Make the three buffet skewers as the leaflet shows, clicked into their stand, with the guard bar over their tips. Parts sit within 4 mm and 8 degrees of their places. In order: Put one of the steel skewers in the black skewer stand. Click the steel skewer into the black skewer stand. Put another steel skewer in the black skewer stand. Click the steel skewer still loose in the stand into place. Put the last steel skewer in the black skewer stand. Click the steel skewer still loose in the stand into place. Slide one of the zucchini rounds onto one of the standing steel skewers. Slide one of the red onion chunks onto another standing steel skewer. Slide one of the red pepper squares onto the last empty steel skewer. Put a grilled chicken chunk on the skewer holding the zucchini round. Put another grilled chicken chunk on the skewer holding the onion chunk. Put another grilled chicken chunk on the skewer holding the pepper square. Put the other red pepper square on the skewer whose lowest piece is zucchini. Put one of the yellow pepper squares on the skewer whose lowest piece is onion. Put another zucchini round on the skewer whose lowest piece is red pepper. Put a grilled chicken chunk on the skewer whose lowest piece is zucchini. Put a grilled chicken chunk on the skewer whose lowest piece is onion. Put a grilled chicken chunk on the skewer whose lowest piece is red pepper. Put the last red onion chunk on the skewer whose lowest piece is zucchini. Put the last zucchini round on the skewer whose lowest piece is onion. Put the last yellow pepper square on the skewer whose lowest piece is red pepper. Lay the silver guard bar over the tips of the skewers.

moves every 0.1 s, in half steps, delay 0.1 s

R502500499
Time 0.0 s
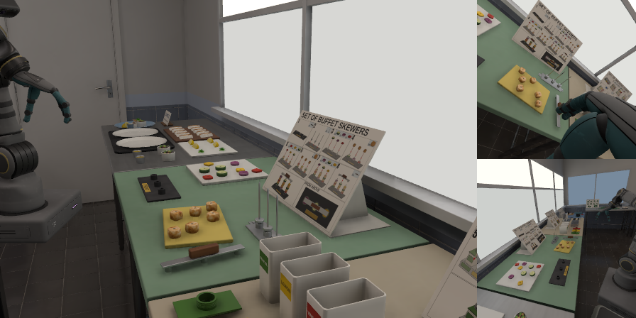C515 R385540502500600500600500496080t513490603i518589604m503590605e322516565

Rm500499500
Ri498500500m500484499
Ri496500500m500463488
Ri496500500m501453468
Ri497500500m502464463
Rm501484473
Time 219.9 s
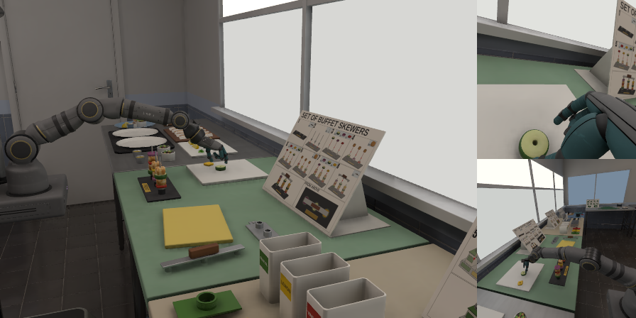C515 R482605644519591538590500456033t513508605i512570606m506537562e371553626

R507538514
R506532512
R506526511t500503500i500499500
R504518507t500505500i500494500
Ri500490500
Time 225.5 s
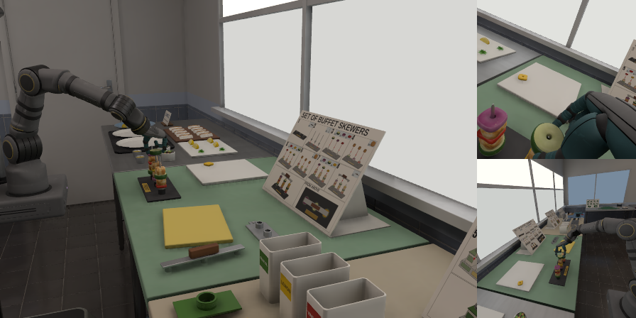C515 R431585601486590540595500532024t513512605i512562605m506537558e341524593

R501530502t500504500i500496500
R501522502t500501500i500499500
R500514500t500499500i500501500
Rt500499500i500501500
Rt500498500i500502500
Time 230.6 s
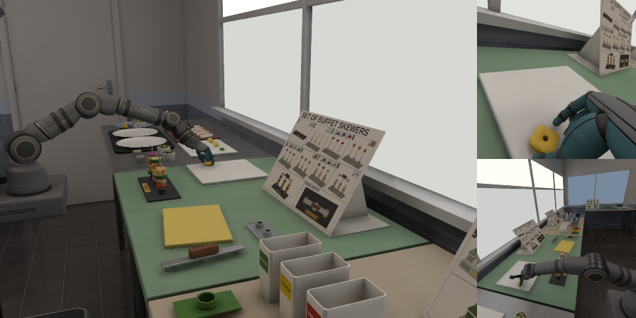C515 R470611664528591531574500433026t513512605i513566606m505537562e363550640

R503506501t499505500i500494500
Rt499504500i500494500
Rt499504500
Rt500501500i500498500
Rt500505499i501495499m500500499
Rm500500497
R500500500t500506499i501494499
R499486498i500495499m500500497
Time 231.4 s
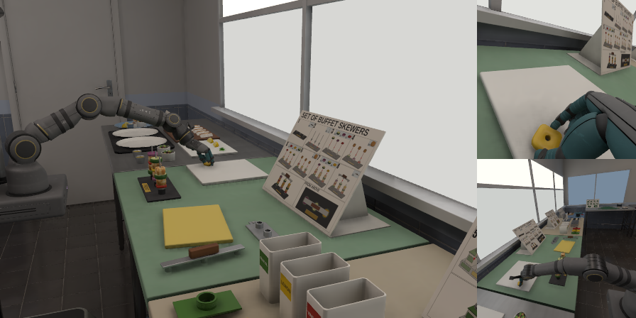C515 R470612664528591532574500433019t513516605i513559606m506537560e364551640

R500464496
R494428480500488500500
R489396461500476500500
R477384431500462500500
R466388405500454500500
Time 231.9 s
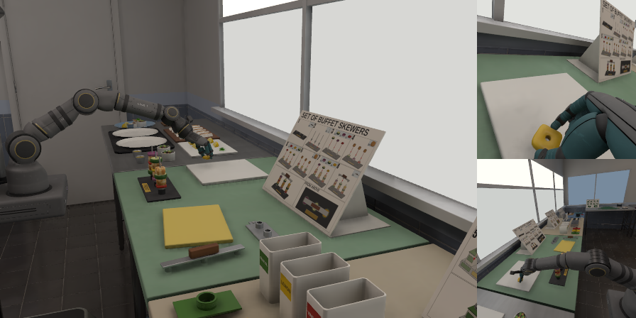C515 R469603661526591533578500438019t513517605i513559605m506537558e362547638

R456404385500450500500
R450418370500448500500
R446434361500446500500
R445446355500446500500
R443456352500446500500
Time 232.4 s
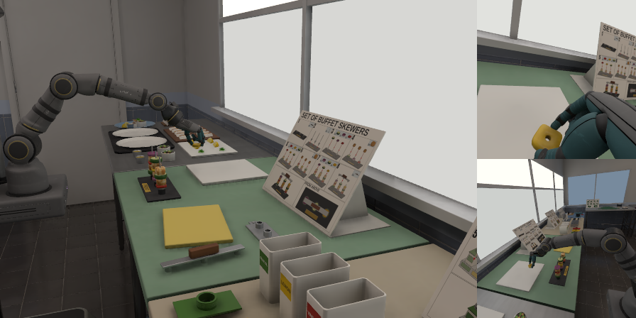C515 R461587640514591540594500465019t513517605i513559605m506537558e354530617

R442462350500444500500
R442468350500444500500
R441472348500444500500
R443474347502444499500
R443478347503446501500
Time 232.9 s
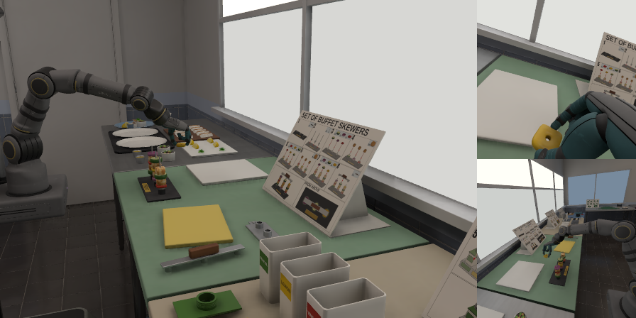C515 R449580613500591541600500499019t513517605i513559605m506537558e346526596

R444482349503446501500
R445488355503450501500
R452498378503462501500
R464506408
R478510444501488502500
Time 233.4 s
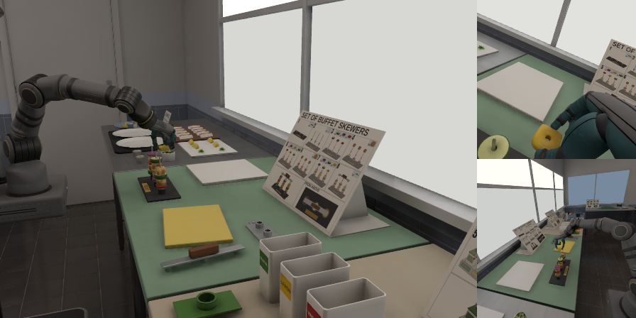C515 R439578587488591540596500529019t513517605i513559605m506537558e346531582

hold
hold
hold
hold
hold
hold
